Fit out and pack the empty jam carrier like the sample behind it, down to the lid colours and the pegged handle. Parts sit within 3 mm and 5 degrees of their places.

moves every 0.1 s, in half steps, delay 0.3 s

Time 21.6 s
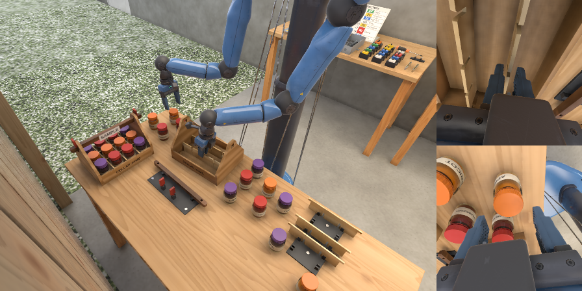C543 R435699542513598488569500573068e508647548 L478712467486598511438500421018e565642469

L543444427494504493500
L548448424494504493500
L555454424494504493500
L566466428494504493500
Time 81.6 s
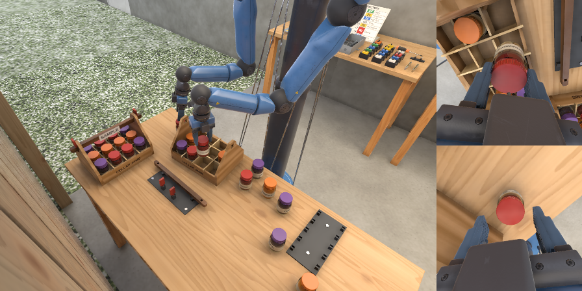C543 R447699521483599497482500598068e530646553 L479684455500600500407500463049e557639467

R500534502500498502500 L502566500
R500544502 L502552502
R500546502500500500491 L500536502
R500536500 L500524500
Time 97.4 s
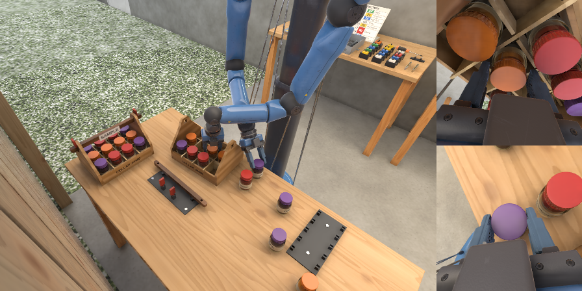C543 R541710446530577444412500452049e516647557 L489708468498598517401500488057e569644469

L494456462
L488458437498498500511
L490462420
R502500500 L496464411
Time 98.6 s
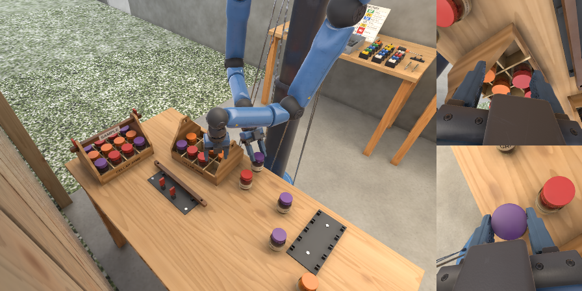C543 R541700450530577444412500452049e516646562 L495688436498599515401500486068e568643460

R455454565503492503500 L583532494502496500500
R444464553507490505500 L567528495504494499500
R432476536507488505500 L545522498504496499500
R422488517505486503500 L526514498502498500500
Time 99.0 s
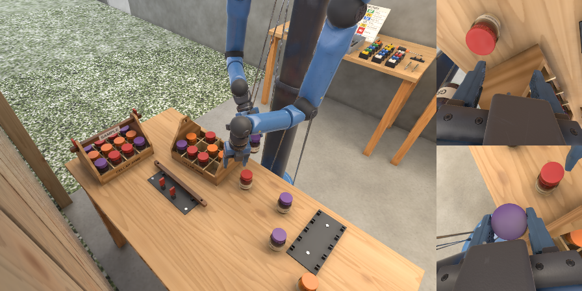C543 R536686467532577445413500450049e517642579 L515695432497599515401499485068e584647466

R424500499500488500500
R435508484495492497500 L502504500
R453510482493498495500
R473508488493500495500
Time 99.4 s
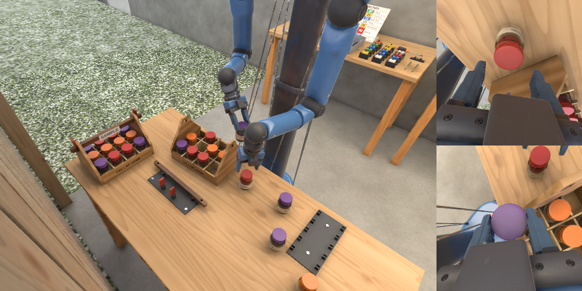C543 R522680475534581452418500443049e528641578 L526699431496598517402499482068e591647470

R488504494 L500502502500498500500
hold
hold
hold
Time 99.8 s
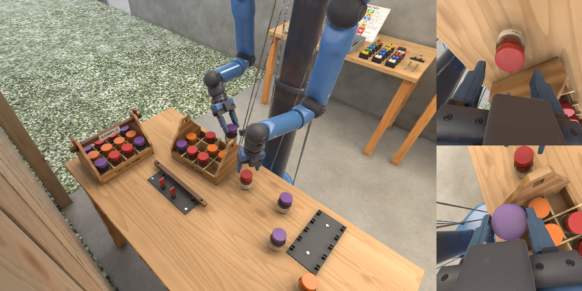C543 R511681472539577449420500440049e531644569 L526699431497598517402500482068e591647470

R505514495
R510526492
R513538493
R511546495
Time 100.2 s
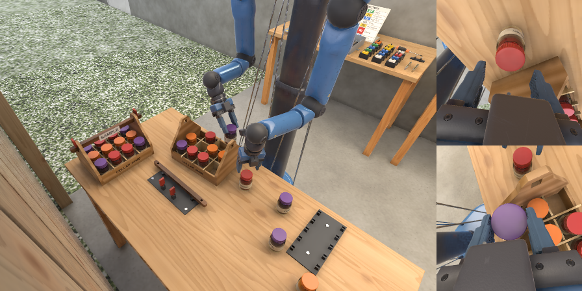C543 R511681472538577449420500440049e531644569 L526699431496598517402500481068e592647470

R508556498
R502564500 L502504500
R500564500 L502518500
R500556500 L500534500
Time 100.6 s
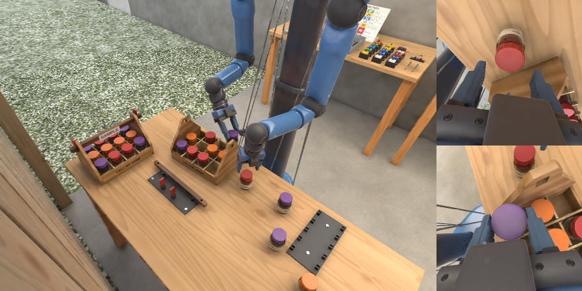C543 R513689470538577449420500440049e530644570 L526699431496598517402500481068e592647470

R500542502 L500544500
R498530502 L500546500500502500491
R500522502 L500536500
R500516500 L500522500500500500500
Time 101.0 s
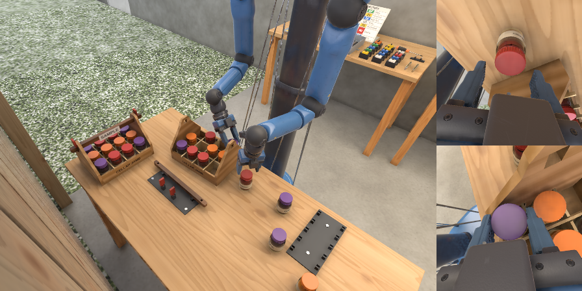C543 R514703470539577449420500440049e529644569 L526703431497598517402500481068e592647470

R500508500
L500504500
hold
R500504500500500500510 L500502500500500500479
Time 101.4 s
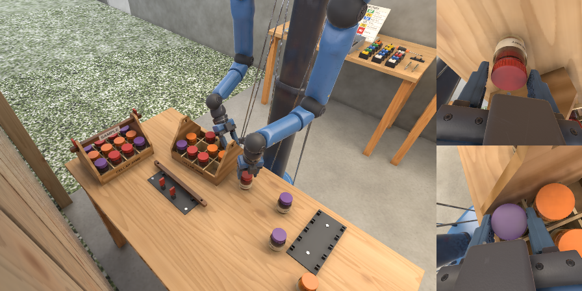C543 R514708470538577449420500440049e528644568 L526710431497598517402500482059e591647470

R500504500500500500508
hold
hold
hold
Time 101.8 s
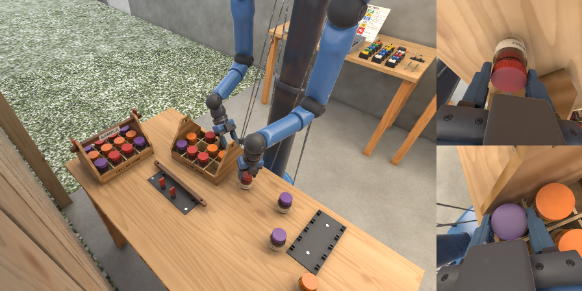C543 R514708470539577449420500440049e528644568 L526711431497598517402500482050e591647470

hold
R500498500 L500498500
R500484500 L500486500
R500468502 L501470504
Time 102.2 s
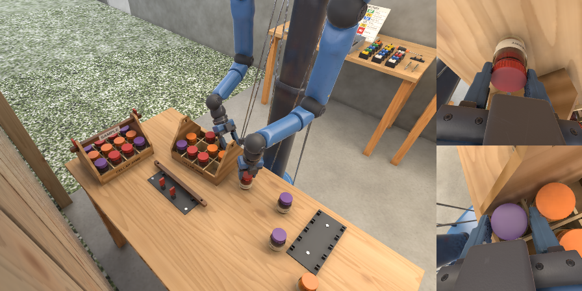C543 R514708470538577449420500440057e528644568 L526711431497598517402500482049e591647470

R495460503500502500500 L506454519500498500500
R485458507500504500500 L513444538
R463458517500510500500 L519440559500496500500
R438458524500518500500 L523440575500494500500
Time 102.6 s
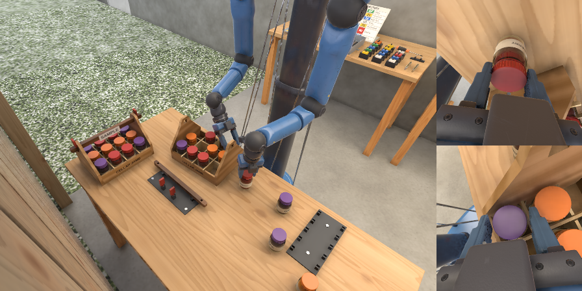C543 R513704470538577449420500440057e529644569 L526707431497598517402500482049e592647470

R421456530500522500500 L523444583500492500500
R413456534500524500500 L519448586500492500500
R409458535500526502500 L511450588502492500500
R407460535502526502500 L503454585502490500500
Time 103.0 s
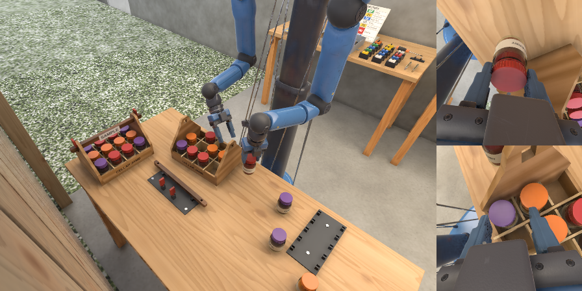C543 R505695473534577446415500447057e533644569 L530694443496599516402500479049e600647476

R405460536502526500500 L487464579502488500500
R405460536500526500500 L468474569504488501500
R405462536500526500500 L445486557504490501500
R406462537500526500500 L427498549504490501500
